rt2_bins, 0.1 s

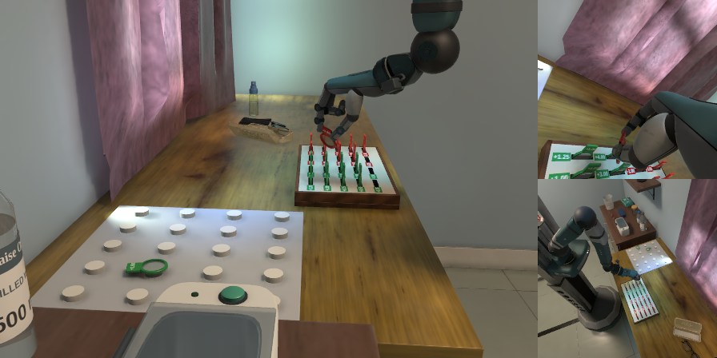R 525 13 130, 34 5 -94, 94 -8 33, 7, tips 15 32 124, 15 64 125, 6 45 63. Base. Camera 85 833 354, 54 -77 -33, -82 -58 0

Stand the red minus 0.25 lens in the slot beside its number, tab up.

0 127 109 128 147 128 104 255 128 128 128 128 128 128 128 128 128 128 128 128
